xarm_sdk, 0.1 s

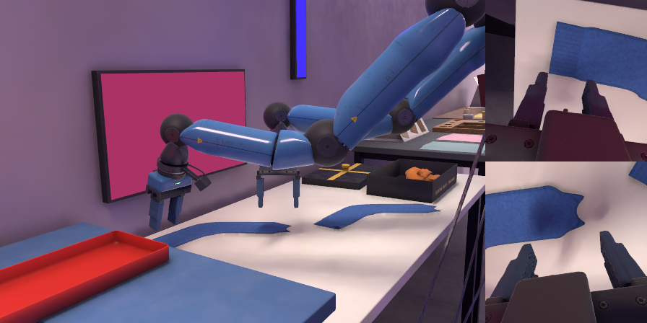R 488 217 77, -6 10 -99, -85 -53 -1, 80. L 633 481 76, 28 -1 -96, -5 -100 -1, 45. Base. Camera -141 1179 403, 60 -78 -18, -79 -61 -3
right.set_servo_cartesian([487.6, 217.0, 77.4, -179.6, 6.8, -58.2])
right.set_gripper_position(727)
left.set_servo_cartesian([633.2, 481.4, 75.9, -179.6, -16.1, -3.0])
left.set_gripper_position(407)
base.move(0.0, 0.0, 0.0)

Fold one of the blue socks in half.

right.set_servo_cartesian([492.1, 234.8, 76.0, -179.5, 7.8, -59.5])
